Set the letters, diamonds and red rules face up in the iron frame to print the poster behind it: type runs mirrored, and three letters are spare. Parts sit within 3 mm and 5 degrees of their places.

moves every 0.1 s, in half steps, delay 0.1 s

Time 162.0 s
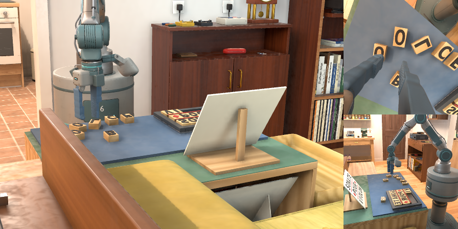C516 R440613623501600500572499570042e432478687

R469516478
R486510488
R495506497
hold
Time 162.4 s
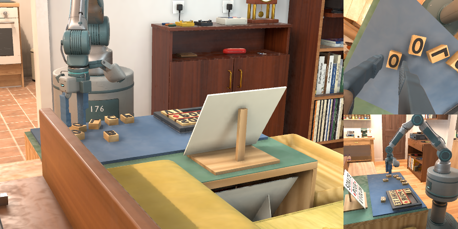C516 R432616617500600499570500571042e428482682

hold
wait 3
R502498501
R503498502
hold
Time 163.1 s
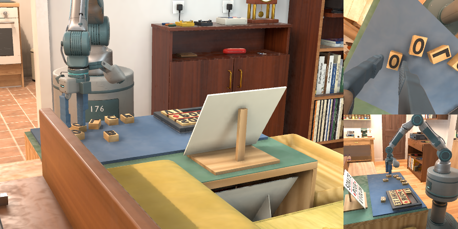C516 R432617617500600499570501571042e428483682

hold
hold
R501510503
R501522503
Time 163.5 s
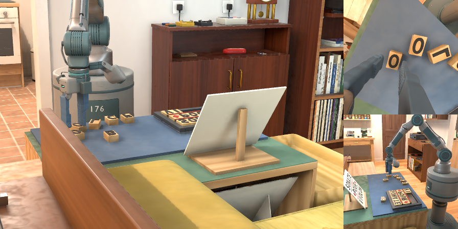C516 R433617617500600499570501571042e429483682

R499530502
R498528499
R498522499500500500500
R499514502
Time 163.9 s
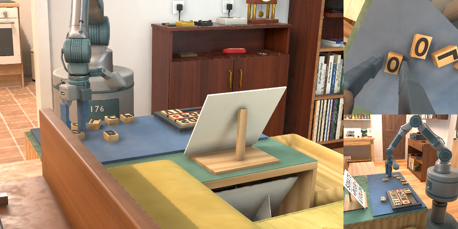C516 R433623617500600499570501571042e429485679

hold
R501500503
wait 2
R501498503500500500483
hold
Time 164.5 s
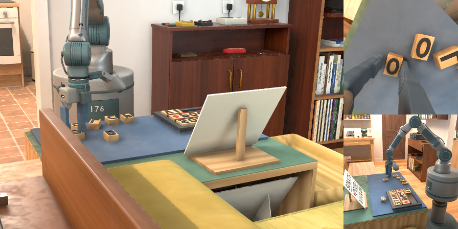C516 R432624617500600499570501571042e429487678

hold
hold
R502484501
R502460501
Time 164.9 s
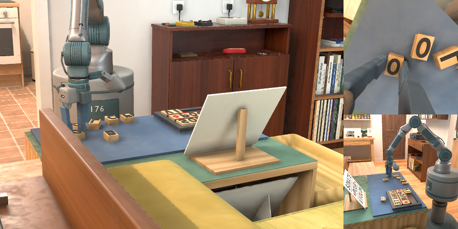C516 R432624617500600499570500571033e429486678

R508438505
R519428515500502500500
R541438532500504500500
R570454550500506500500
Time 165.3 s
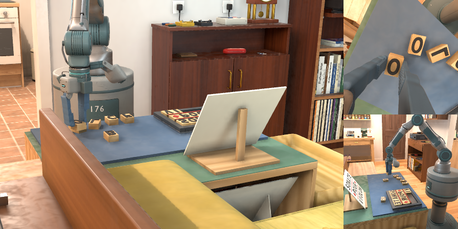C516 R434615618500600499570501571032e429481684

R595474570502510501500
R612488581502512501500
R619496588501512498500
R621498589499510497500
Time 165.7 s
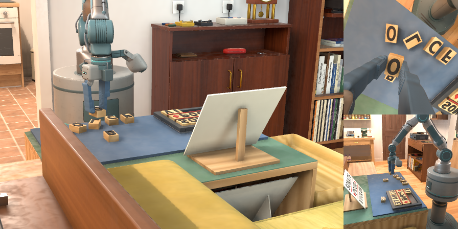C516 R451609630499600499575501566032e438474693

R621496589501512498500
R621498589501512498500
R623498590501512498500
R623498590502512497500
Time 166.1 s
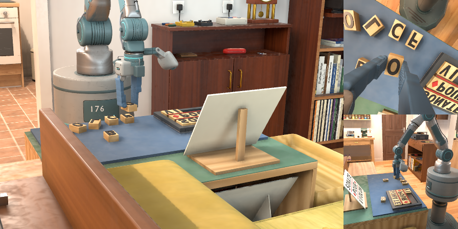C516 R476608647499600499580502560032e449471702

R622498587502512497500
R622500587502512497500
R618500587501512498500
R614502584501512498500
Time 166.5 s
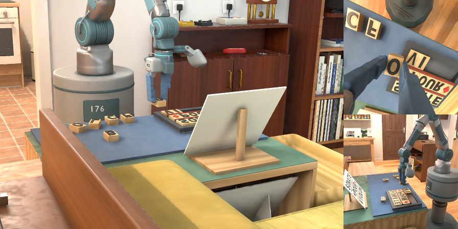C516 R501609665499600499585501553032e461471711

R602506574499510497500
R587512561501508496500
R563516546502506497500
R541516529
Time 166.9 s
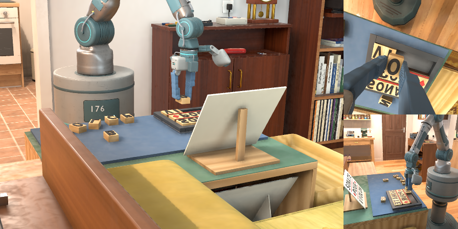C516 R522610680499600499589501546033e472474717

R521514516501502498500
R508508505
hold
R497500501
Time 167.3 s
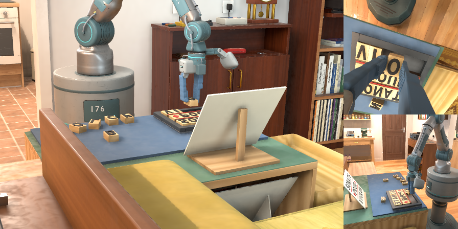C516 R528613684500600500590500544033e476476717

hold
hold
R500498500
hold
hold
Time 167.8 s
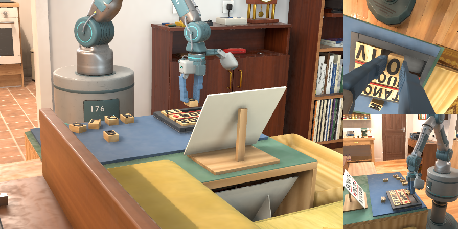C516 R528614684500600500590500545033e476476717

hold
hold
R494496501
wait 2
R497498501
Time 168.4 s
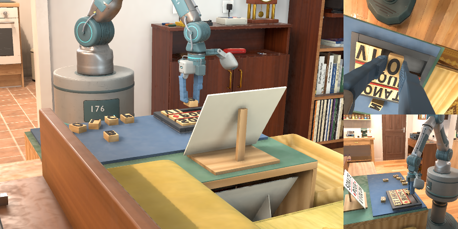C516 R527614684500600500590500545032e476476717

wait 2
R497508501
R497516501
R499520502
R500516500498502499500
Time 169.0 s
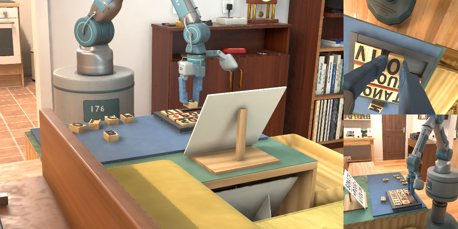C516 R527616684500600500590500545032e477477716

R499510497
R501504496
R501506496
R498512499
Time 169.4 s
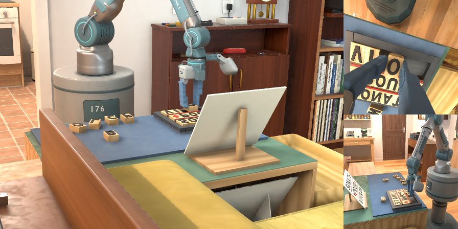C516 R528618683500600499590500544033e479479715

R497516501
R499516502
R499512502
R499506502
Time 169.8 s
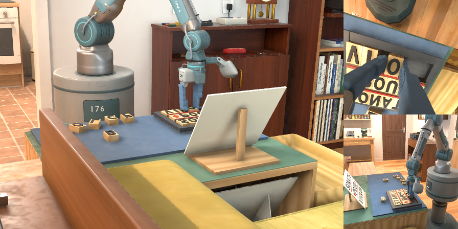C516 R528622683501600499590500544033e481481714

hold
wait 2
R497496501500500500510
R497498501500500500504
hold
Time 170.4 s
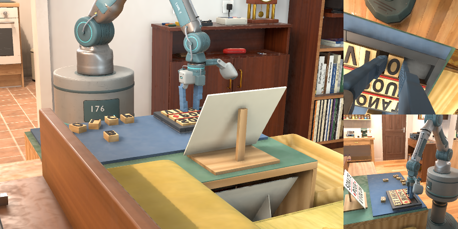C516 R528623683501600499590500544033e481481714

hold
R499490502
R501480503
R496478499
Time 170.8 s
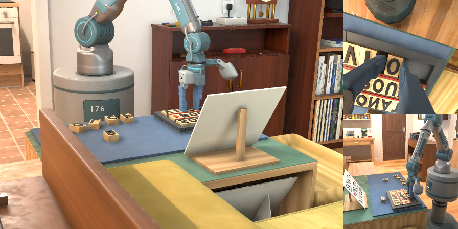C516 R528623683500600499590500544037e481481714

R484486495
R472496489
R468498486
R474498488
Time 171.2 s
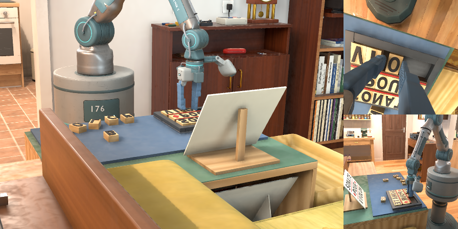C516 R525620682501600499590500544037e478479714

R484496492
R491498499
R494498501
hold
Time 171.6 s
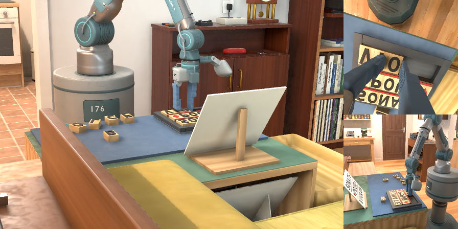C516 R522620680501600499590500544037e477478713

hold
R501490503
R504480505
R492466497500502500500
R472460489500506500500
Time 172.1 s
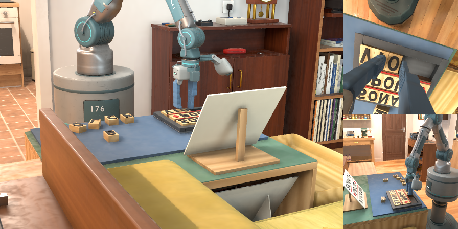C516 R522618681501600499590500544037e476478714

R436464470500510500500
R407476456500516500505
R383486445500520500500
R370492439500524500500
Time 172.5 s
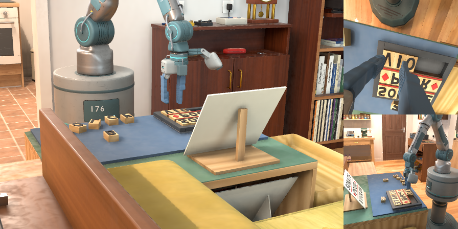C516 R509612674501600499593499536041e467473714

R364496437499524502500
R362498436499524502500
R362498436499524502500
R362500436499524502500
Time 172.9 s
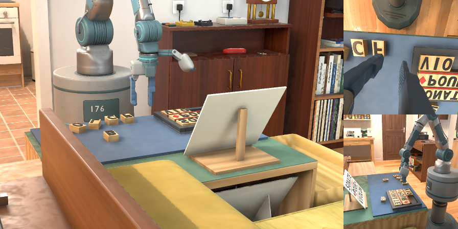C516 R482612661501600500598499520042e454470708

R367500437499522502500
R376504441498522503500
R394508450498518503500
R415514461499514504500
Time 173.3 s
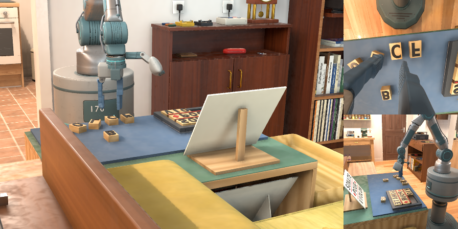C516 R456612649501600499600499504042e441470702

R441516473501510503500
R463518483499506502500
R484512492
R495506497499502502500
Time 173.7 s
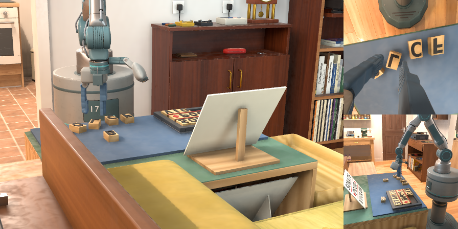C516 R445616644501600500600499498042e435472696

R500502500
R500500500499500502500
R501500503
R501498503
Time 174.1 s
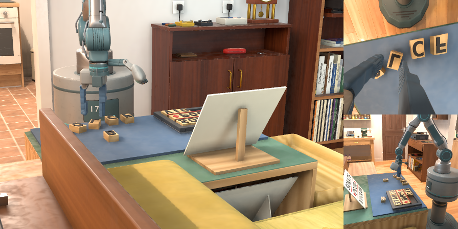C516 R445617643500600499600500498042e435473695

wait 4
R501498503
hold
R502498501
hold
hold
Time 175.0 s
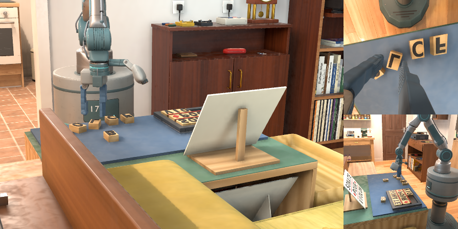C516 R445617643500600499600500498042e435473695

hold
R501510503
R501522503500502500500
R501530503
R497528501
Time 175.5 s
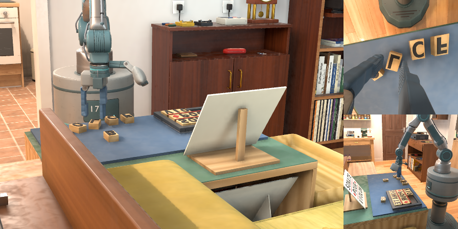C516 R445619644500600499600500497042e435474693

R496522502
R499514502
R501506503
hold
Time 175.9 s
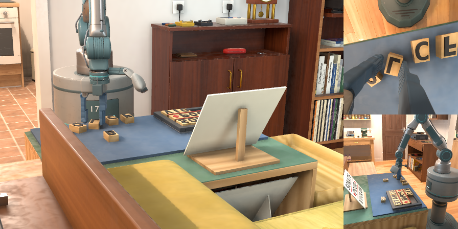C516 R445624644500600499600500497042e436477689

hold
R499498502500500500483
hold
hold
hold
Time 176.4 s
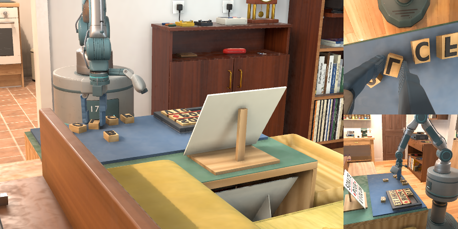C516 R445625644500600499600500497033e436477689

R500492500
R500474500
R503450502
R515434510500498500500
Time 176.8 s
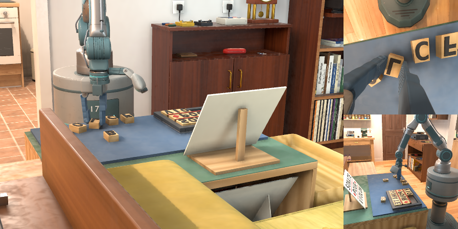C516 R445623643500600499600500497033e436476690

R531430518500494500500
R561446531500490500500
R590464545500486500500
R615484558500482500500
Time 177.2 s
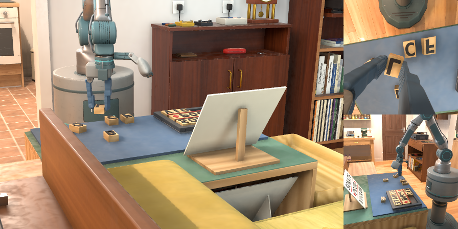C516 R451611647500600499600500501033e437469701

R627494566501480498500
R633498568501480498500
R634498566502480497500
R633498568502478497500
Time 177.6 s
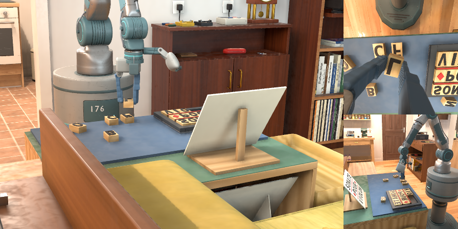C516 R475609658499600498599501513033e448468709

R633500568502478497500
R633500568501478498500
R634500566501480498500
R628500564502480497500
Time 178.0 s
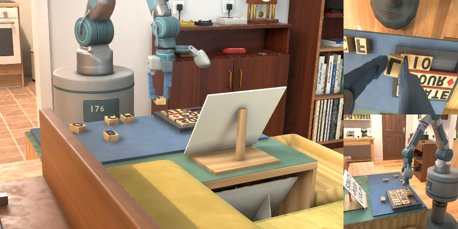C516 R502609672499600499596501528033e461470714

R621504560502482497500
R602510552502484497500
R582516542499486497500
R555518529
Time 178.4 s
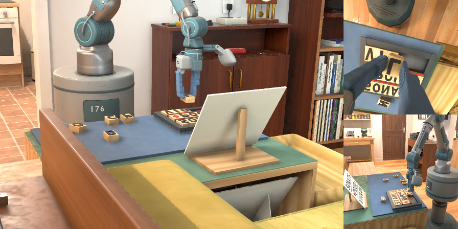C516 R527610684499600499592501540033e474474719

R534516517501494498500
R514510507
R503506502
hold
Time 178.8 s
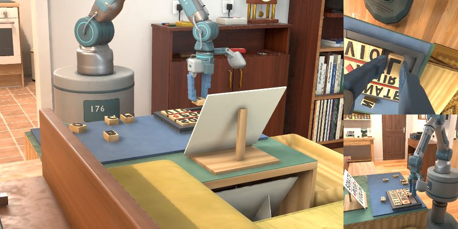C516 R535613688500600499590500544033e480478719

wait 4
R497498501
hold
hold
R496506502
R494516501
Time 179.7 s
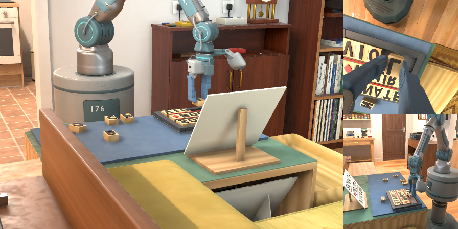C516 R535614688500600499590500544033e480479719

R496522502
R497516501499500497500
R498508499
R501504496
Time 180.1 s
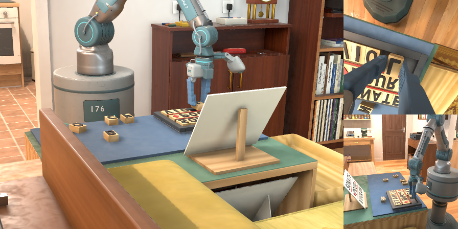C516 R535618688501600499590500544033e482480718

R501508496
R498514499
R497516501
R499516502
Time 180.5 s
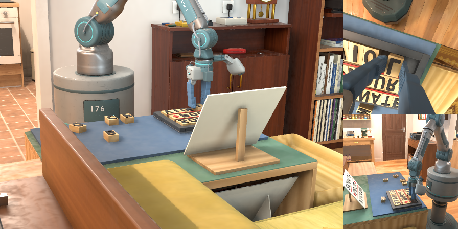C516 R535620687501600499590499544033e483481717

R499510502
R499504502
hold
R497498501
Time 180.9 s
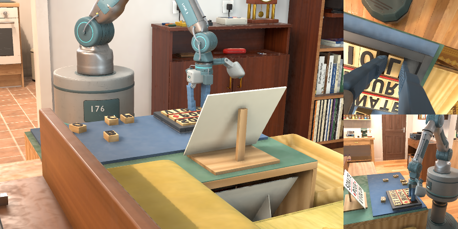C516 R535623687501600499590499544033e484483716

R497498501
hold
hold
R497498501500500500510
R497498501500500500504
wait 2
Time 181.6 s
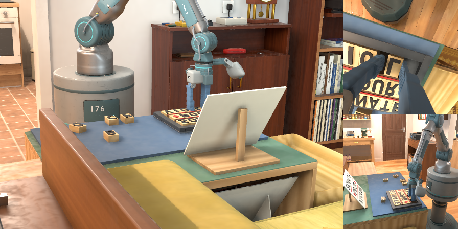C516 R535623687501600499590499544041e484483716

R499492502
R501480503
R497476501
R484484495
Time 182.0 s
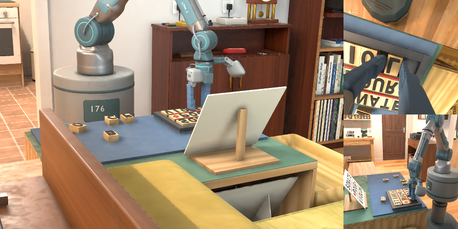C516 R535621687501600499590499544037e484482716

R474496488
R469498485
R474498488
R480498494
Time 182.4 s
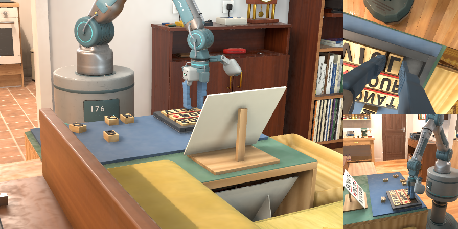C516 R531620685501600499590499544037e481480716

R489498498
hold
hold
R502490501
R503480502
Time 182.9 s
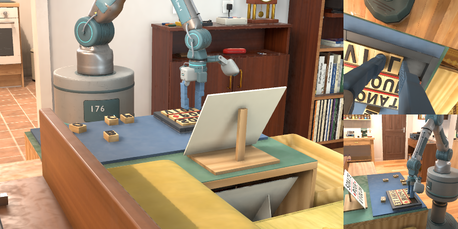C516 R529620684501600499590499544037e480480715

R494466498499498502500
R473460490500496500500
R439464472500492500500
R410476458500490500505
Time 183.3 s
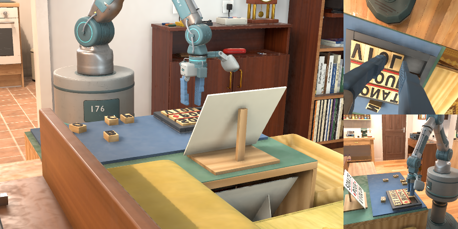C516 R528615684501600499589500546037e477477717

R389488447500488500500
R376494441500486500500
R370496439499484502500
R369498438499484502500
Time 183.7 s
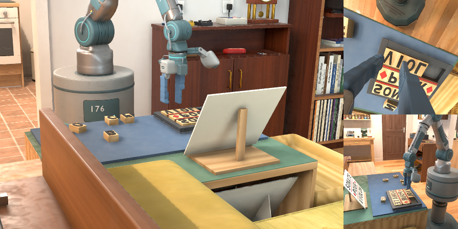C516 R508612673502600499585499553042e465472713

R370498439499484502500
R369498438499484502500
R369498438499484502500
R370498436499484502500
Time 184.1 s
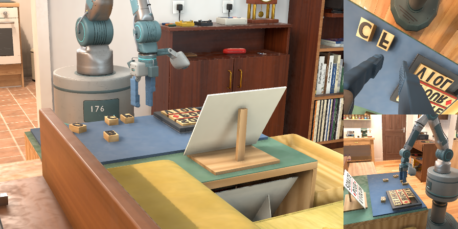C516 R481612661502600500578499562042e452470707

R371498437499484504500
R371498437499484504500
R375502440498486503500
R382504442499486502500
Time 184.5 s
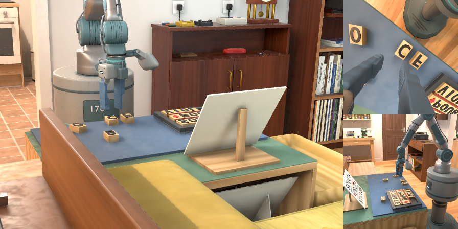C516 R456612648501600500570499571042e439470701

R399510450498488503500
R418514461498490503500
R445516474498494503500
R468516484499496502500
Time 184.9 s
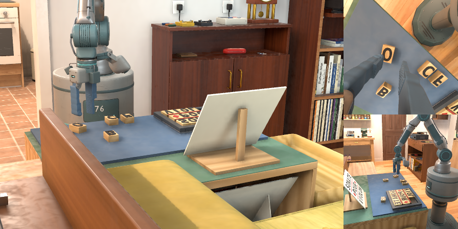C516 R434614638501600499564500577042e429473694

R486512493
R496508499
hold
hold
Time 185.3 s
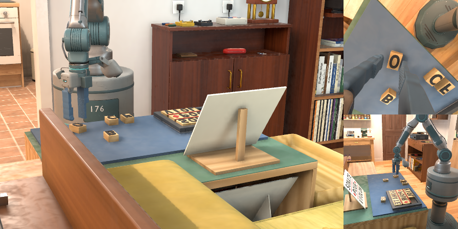C516 R430617636501600499563500578042e427475691

hold
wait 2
R503498502
hold
hold
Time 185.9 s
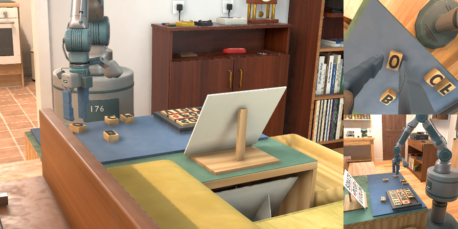C516 R430617636501600499563500578042e427475691

hold
R501510503
R502522504
R501530503
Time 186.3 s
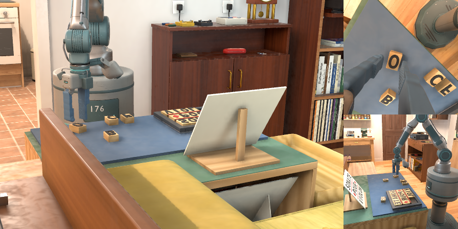C516 R430618636501600499563500578042e427475691

R500528500
R498522499
R500514500
hold
